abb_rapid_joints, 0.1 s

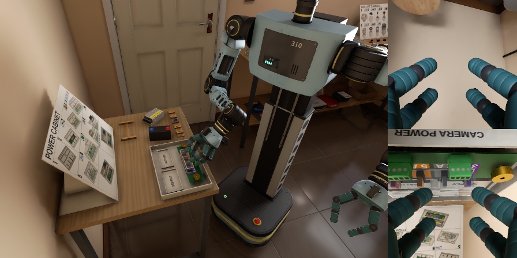R joints 12 13 -51 108 -27 -89 -17, 479 -89 77, 69 -25 -67, 38 92 5, 39, tips 18 -28 131, 19 27 131, -19 27 131, -19 -27 131. L joints 102 117 -128 127 56 -23 -75, 423 412 151, 76 -13 -64, 17 98 0, 30, tips 19 23 131, 19 -23 131, -19 -24 131, -19 23 131. Torso joints 767. Base. Camera 935 346 733, -56 -53 -64, -70 71 2
T_ROB_R: MoveAbsJ [12.2,13.2,-51.1,108.2,-27.1,-89.2,-17.3], vmax, fine, tool0;
T_ROB_R: g_MoveTo 38.5;
T_ROB_R: Set_thumb [18.1,-27.6,131.5];
T_ROB_R: Set_index [18.6,27.1,131.3];
T_ROB_R: Set_middle [-18.6,26.9,131.2];
T_ROB_R: Set_ring [-18.6,-26.9,131.3];
T_ROB_L: MoveAbsJ [101.9,116.9,-127.9,127.3,56.5,-22.5,-75.5], vmax, fine, tool0;
T_ROB_L: g_MoveTo 30.2;
T_ROB_L: Set_thumb [18.9,23.2,131.0];
T_ROB_L: Set_index [18.6,-23.2,131.2];
T_ROB_L: Set_middle [-18.6,-23.8,130.8];
T_ROB_L: Set_ring [-18.6,23.3,131.0];
Set_torso [767.2];
Set_base [0.0,0.0,0.0];

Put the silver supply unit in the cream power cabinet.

T_ROB_R: MoveAbsJ [6.7,28.2,-45.8,121.4,-18.4,-82.9,-22.8], vmax, fine, tool0;
T_ROB_R: g_MoveTo 70.3;
T_ROB_R: Set_thumb [18.1,-42.7,131.4];
T_ROB_R: Set_index [18.6,42.6,131.4];
T_ROB_R: Set_middle [-18.6,42.5,131.3];
T_ROB_R: Set_ring [-18.6,-42.5,131.3];
T_ROB_L: MoveAbsJ [101.9,116.9,-127.9,127.5,56.3,-22.7,-75.3], vmax, fine, tool0;
T_ROB_L: Set_thumb [18.9,23.4,131.0];
T_ROB_L: Set_index [18.6,-22.7,131.2];
T_ROB_L: Set_middle [-18.6,-24.1,130.8];
T_ROB_L: Set_ring [-18.6,23.0,130.9];
Set_base [0.0,0.1,0.0];
